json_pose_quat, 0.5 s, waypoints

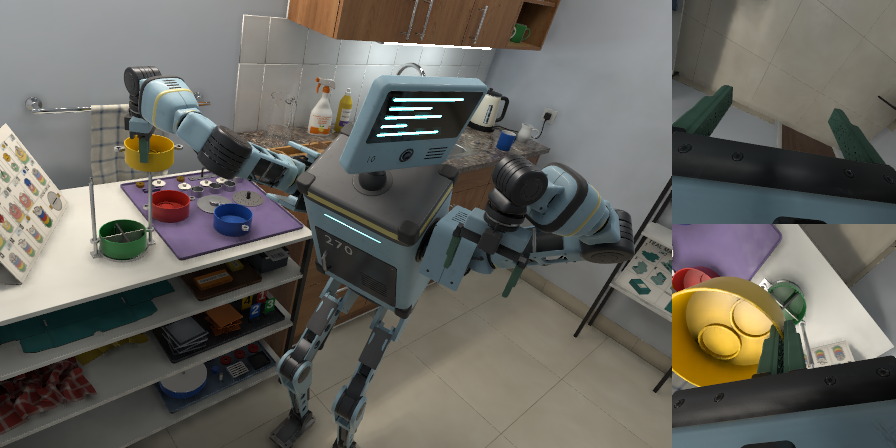R 349 -564 323, -1 0 -100, 77 64 0, 3. L 305 341 426, 0 0 -100, 0 100 0, 110. Base. Camera 1134 427 921, -78 -38 -50, -53 82 20
{"right": {"position": [0.349, -0.564, 0.323], "rotation": [0.004, -0.427, -0.904, 0.001], "gripper": 0.003}, "left": {"position": [0.305, 0.341, 0.426], "rotation": [0.001, 0.000, -1.000, 0.000], "gripper": 0.110}, "base": [0.000, 0.000, 0.000]}

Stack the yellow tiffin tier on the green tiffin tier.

{"right": {"position": [0.416, -0.576, 0.280], "rotation": [0.000, -0.340, -0.940, -0.002], "gripper": 0.000}, "left": {"position": [0.305, 0.341, 0.425]}}
